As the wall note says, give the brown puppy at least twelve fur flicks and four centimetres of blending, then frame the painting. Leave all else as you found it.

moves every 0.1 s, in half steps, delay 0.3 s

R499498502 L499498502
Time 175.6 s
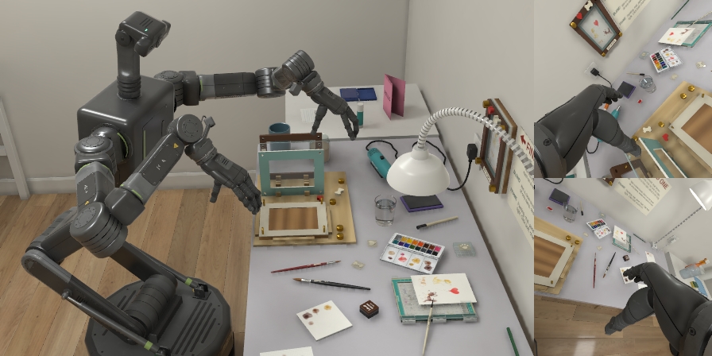C532 R467721580500600500595500469096t515488623i521606624m504606625r487607622l472604602e396704533 L535721663500600500405500531096t515512623i521394624m504394625r487393622l472396602e489710737

hold
Ri501500500r500489501l500498501
Ri502500500m501500500r500458494l502476507
Ri502500500m502500500r502437467l506446496
Rm502500500r503451448l507440468
Rl505463455
Rl501490466
Rl500500486
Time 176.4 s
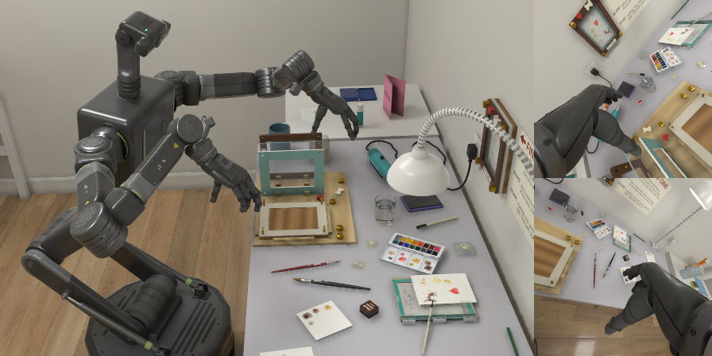C532 R467721580500600500595500469096t515488623i523605624m505606625r488561612l474575609e396704533 L535721663500600500405500531096t515512623i521394624m504394625r487393622l472396602e489710737

Rr500500498l500502495
Rr500501496l500501497
Li501500500r500511501l500502501
Rr500500498 Li502500500m501500500r500542494l502524507
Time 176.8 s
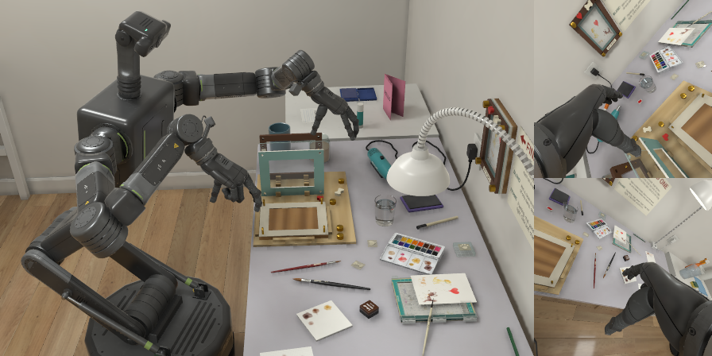C532 R467721580500600500595500469096t515488623i523606624m506606625r490540571l479538564e396704533 L535721663500600500405500531096t515512623i521394624m504394625r487393622l472396602e489710737

Rr500500499 Li502500500m502500500r502563467l506554496
Lr503549448l507560468
Ll505537455
Lr501503481l501510466
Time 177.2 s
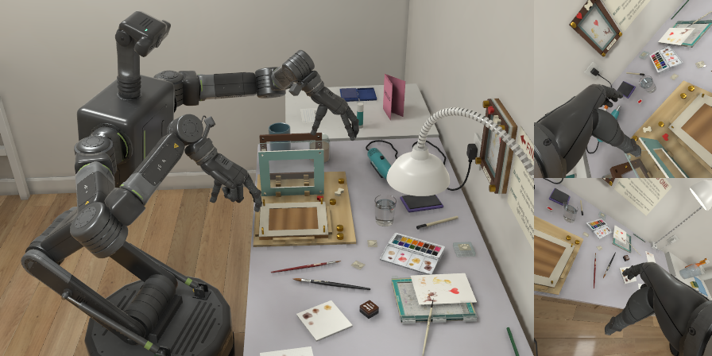C532 R467721580500600500595500469096t515488623i523606624m506606625r490540567l478539560e396704533 L535721663500600500405500531096t515512623i522395624m504394625r487411622l472403606e489710737

Ll500500486
R498498500i500498501 Li501502501r500500495l500499494
R498504472502504500500t500506501i500491501m500494500 L485498534500506500500t500494501i500509501m500506500
R497516427503510497500t500511501i500486501m500488500 L464498586500514500500t500489501i500514501m500512500
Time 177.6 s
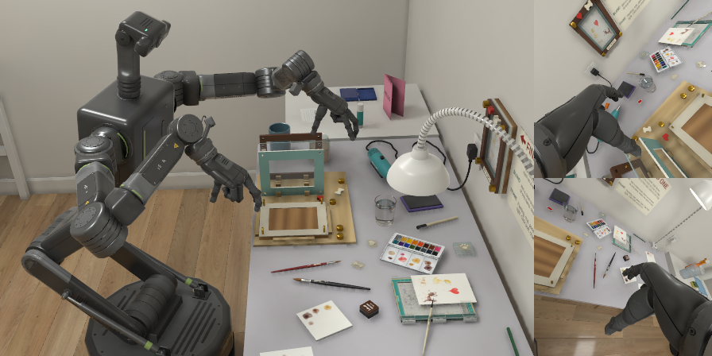C532 R467721580500600500595500469096t515488623i523606624m506606625r490540566l478539560e396704533 L535721663500600500405500531096t515512623i523394624m506394625r490460571l479462566e489710737

R499524396503514497500t500512501i501488500m500488500 L449498627500520500500t500488501i500512500m500512500
R496526386503516497500t500513500i501490500m500488500 L444500638500524500500t500487500i500510500m500512500
R498526385505516497500t500512500i500489500m500488500 L446500638500524500500t500488500i500511500m500512500
R500528383505516497500t500513500i500489500m500488500 L446502638498524500500t500487500i500511500m500512500
